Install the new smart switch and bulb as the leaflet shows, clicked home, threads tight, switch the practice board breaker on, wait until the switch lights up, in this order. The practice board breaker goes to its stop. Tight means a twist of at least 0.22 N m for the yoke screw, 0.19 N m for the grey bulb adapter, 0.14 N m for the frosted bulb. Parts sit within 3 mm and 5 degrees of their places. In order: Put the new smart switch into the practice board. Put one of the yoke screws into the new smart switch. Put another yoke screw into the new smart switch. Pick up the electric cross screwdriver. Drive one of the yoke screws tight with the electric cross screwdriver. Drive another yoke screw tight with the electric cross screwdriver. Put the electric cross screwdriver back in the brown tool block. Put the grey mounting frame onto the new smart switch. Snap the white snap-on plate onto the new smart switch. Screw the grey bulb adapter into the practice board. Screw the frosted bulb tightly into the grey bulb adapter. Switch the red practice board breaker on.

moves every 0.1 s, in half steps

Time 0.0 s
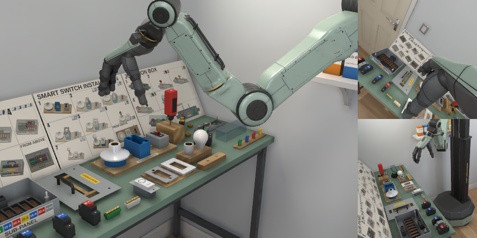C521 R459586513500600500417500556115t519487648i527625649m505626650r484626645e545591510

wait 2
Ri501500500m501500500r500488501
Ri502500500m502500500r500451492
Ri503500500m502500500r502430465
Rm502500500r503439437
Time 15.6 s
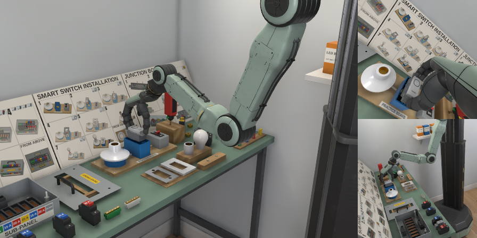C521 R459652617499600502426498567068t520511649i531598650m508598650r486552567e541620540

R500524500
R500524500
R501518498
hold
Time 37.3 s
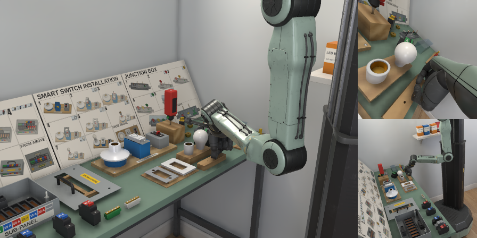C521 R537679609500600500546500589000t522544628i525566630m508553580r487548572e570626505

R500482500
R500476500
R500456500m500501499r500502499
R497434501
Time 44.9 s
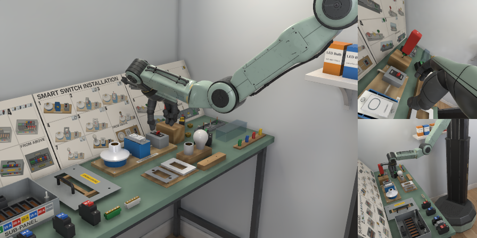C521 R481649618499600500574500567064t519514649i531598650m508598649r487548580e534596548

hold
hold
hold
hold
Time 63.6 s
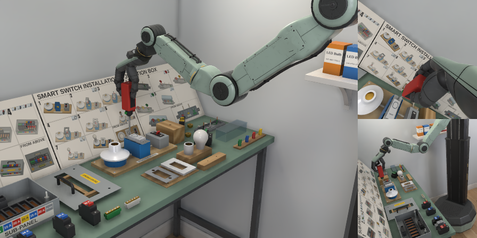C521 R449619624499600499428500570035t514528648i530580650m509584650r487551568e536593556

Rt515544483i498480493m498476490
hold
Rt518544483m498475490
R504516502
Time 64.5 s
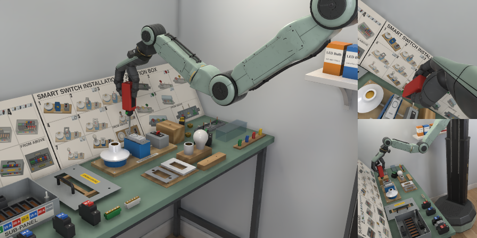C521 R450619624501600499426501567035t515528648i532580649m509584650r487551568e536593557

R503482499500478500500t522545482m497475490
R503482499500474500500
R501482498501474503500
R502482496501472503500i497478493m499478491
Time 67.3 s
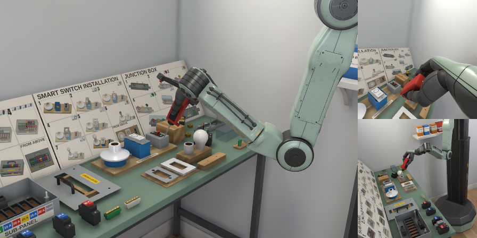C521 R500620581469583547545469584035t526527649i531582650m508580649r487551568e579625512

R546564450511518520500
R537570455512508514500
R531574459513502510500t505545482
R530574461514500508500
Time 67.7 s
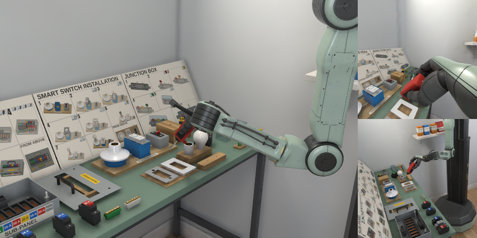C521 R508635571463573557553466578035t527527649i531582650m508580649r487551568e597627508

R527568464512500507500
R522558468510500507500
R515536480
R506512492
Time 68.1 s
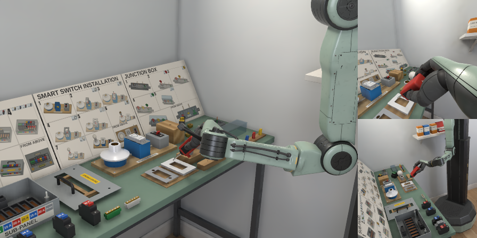C521 R512645566460568562554463575035t528527649i531582650m508579649r487551568e607626509

R501500498
hold
hold
hold
R500498500
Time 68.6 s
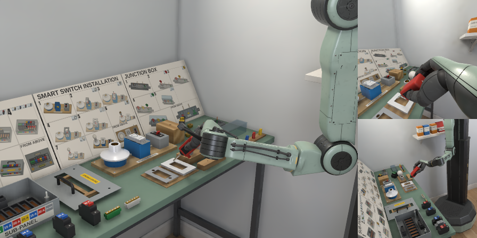C521 R512645566461569561554464576035t528527649i531582650m508579649r487551568e607626509

R497498501
R497498501502500501500
hold
hold
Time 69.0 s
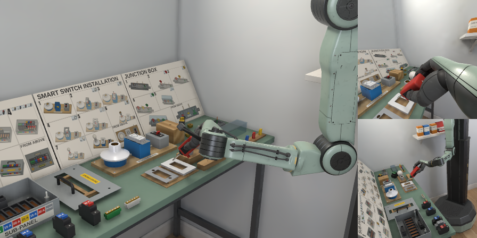C521 R511645566460568562554463575035t528527649i531582650m508579649r487551568e606626509

R503516497503500503500
R503532497505500504500
R502536501505500504500
R498532506506500502500
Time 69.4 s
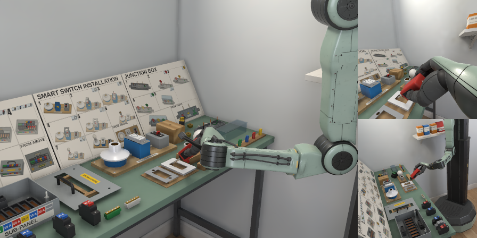C521 R511650566459566563555463574035t528527649i531582650m508579649r487551568e607626509

R489520515504500502500
R484506521
R481500524
R482500523
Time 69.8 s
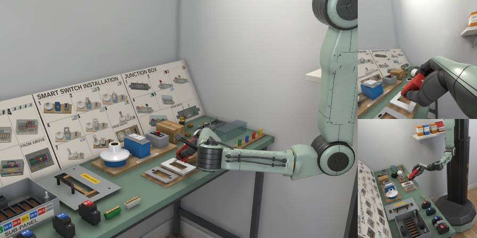C521 R509652570458564564555462574035t527527649i531582650m508579648r487551568e604626508

R486506522
R488510519500500500500t499545483m499483493
R491514516
hold
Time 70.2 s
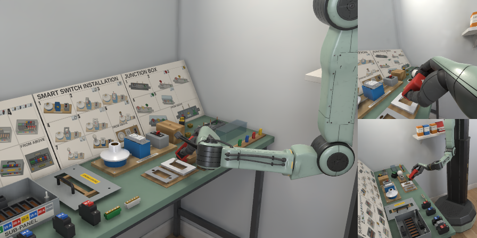C521 R508651571458564564555462574035t525527649i531582650m507580648r487551568e604626508

hold
hold
hold
hold
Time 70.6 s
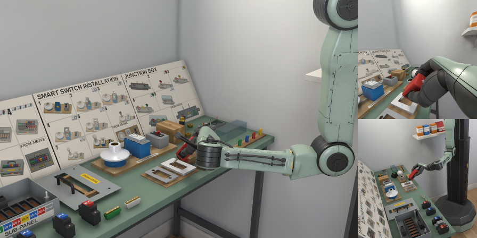C521 R508651571458564564555462574035t523527649i531582650m507581648r487551568e604626508

hold
hold
hold
R493514510
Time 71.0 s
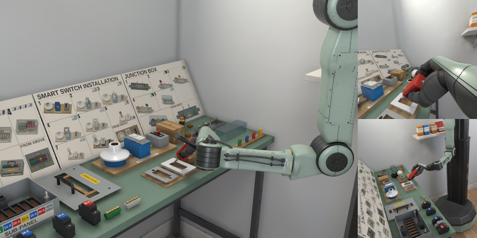C521 R508651571458564565556461574035t522527649i531581650m507581648r487551568e603626508

R501512498
R511508485
R516494479498498499500
R519480476496498498500
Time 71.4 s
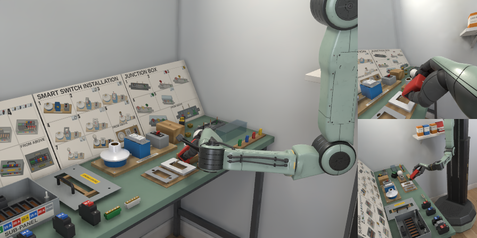C521 R510651568459565564555461574035t522527649i531581650m507581649r487551568e606626509

R514466482493500497500
R508462492493500497500
R503474499
R502492501498500499500
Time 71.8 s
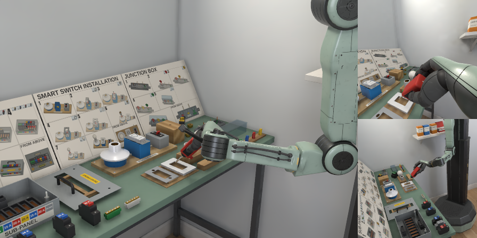C521 R512646566460568561554464576035t522527649i531581650m507581649r487551568e608626509

R500498500
hold
R501500498
R496514500504500502500
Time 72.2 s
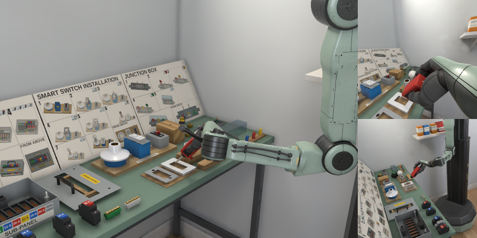C521 R512646566460568561554464576035t522527649i531581650m507581649r487551568e607626509

R490528502507500503500
R486528507507500503500
R484520513505500504500
R482510516
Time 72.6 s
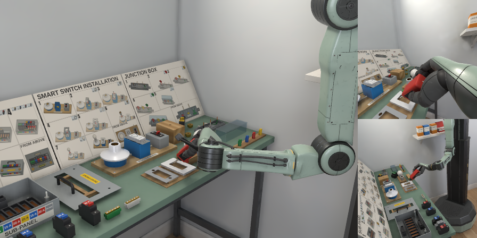C521 R509652568458564564555462574035t522527649i531581650m507581649r487551568e605626509

R482504521
R483500523
R482504527
R483508523
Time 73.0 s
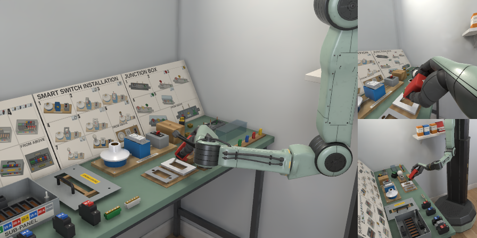C521 R506650571458564564555462574035t519527648i531581650m507582648r487551568e602626508

R487514520t506544483m500480493
hold
hold
hold
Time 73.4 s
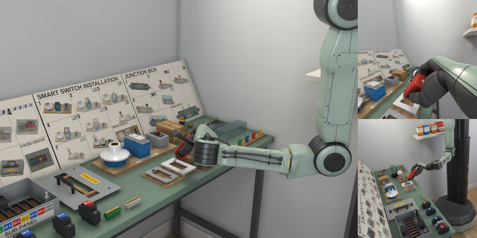C521 R506650571458564564555462574035t519527648i531581650m508582648r487551568e602626508

hold
hold
hold
hold
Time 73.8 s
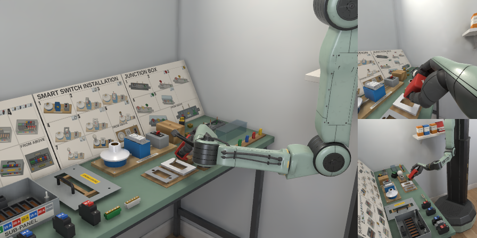C521 R506650571458564564556462574035t519527648i531580650m508582648r487551568e601627508

hold
hold
hold
hold
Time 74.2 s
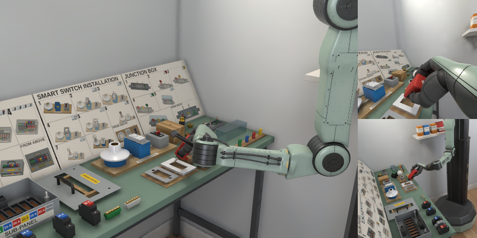C521 R506650572459564565556461574035t518526648i531580650m508581647r487551568e601627508

R493514510
R503514497
R513510484
R517498477
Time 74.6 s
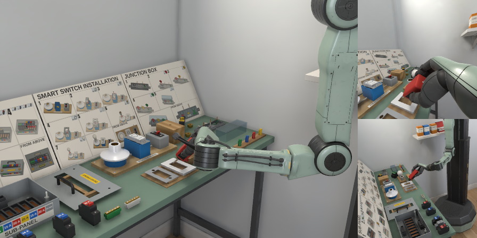C521 R507651570459564565556461573035t518526648i531580650m508582648r487551568e603627508

R517482475496498498500
R514466482494498498500
R510460491493500497500
R503474497
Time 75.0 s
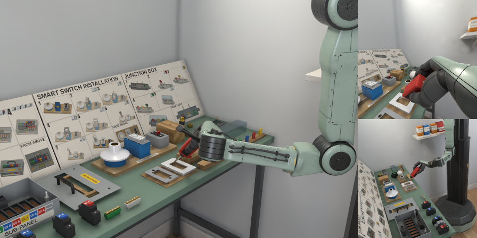C521 R510645566460568562554463575035t518526648i531580650m508582649r487551568e606626509

R500492500498500499500
hold
R500498500
R500500500
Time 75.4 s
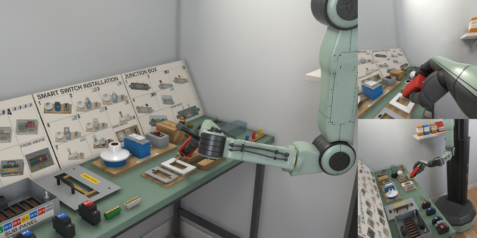C521 R510645566460568561554464576035t518526648i531580650m508582649r487551568e605626509

R498516499504500502500
R497530501507500503500
R493532506507500505500
R488524512505500504500m499480492
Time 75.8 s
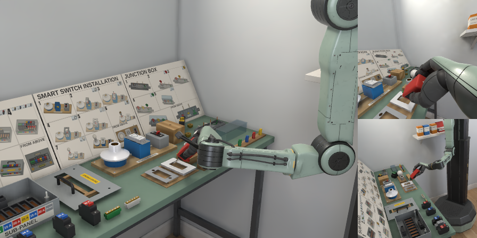C521 R509651567458564564555462574035t518526648i531580650m508582649r487551568e605626509

R485512520
R482504523
R481500524
R479504528
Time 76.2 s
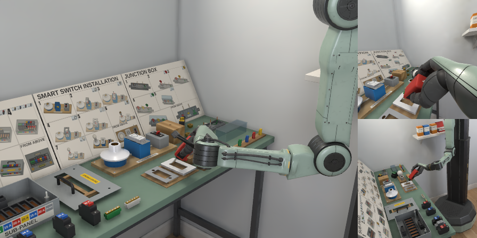C521 R506650571458564564555462574035t515527648i531579650m508583648r487551568e602626508

R483510525
hold
R491518520
hold
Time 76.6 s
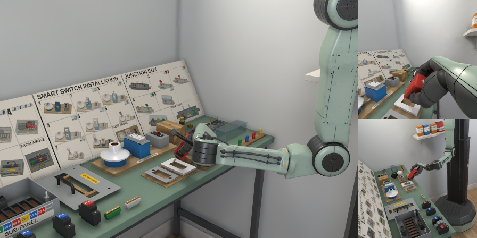C521 R505649572458564564555462574035t517526648i531580650m508582647r487551568e601626508

hold
R491518516
hold
hold
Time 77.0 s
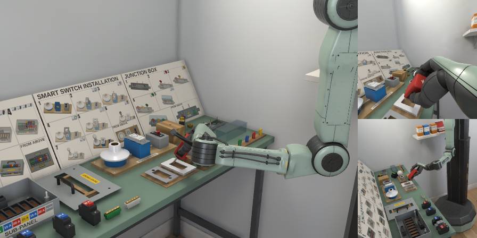C521 R505649572458564565555462574035t517526648i531579650m508581647r487551568e600627508

hold
hold
hold
R492516514m499481494
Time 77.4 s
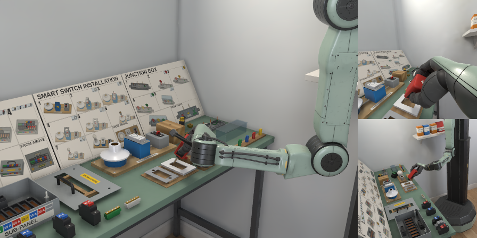C521 R505650572459564565556461573035t517526648i531579649m508581647r487551568e600627508

hold
hold
hold
R494514508
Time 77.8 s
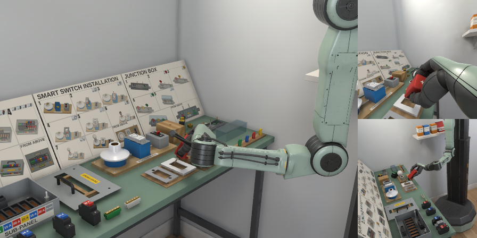C521 R505650572459564565556461573035t517526648i531579649m508581647r487551568e600627508

R503512497
R513508484
R519498476497498501500
R521484472496498500500
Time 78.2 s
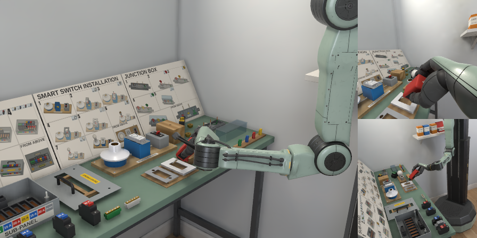C521 R508650569459565565556461573035t517526648i531579650m508582648r487551568e603627508

R516466479494498498500
R508460491493498497500
R503472499494500498500
hold
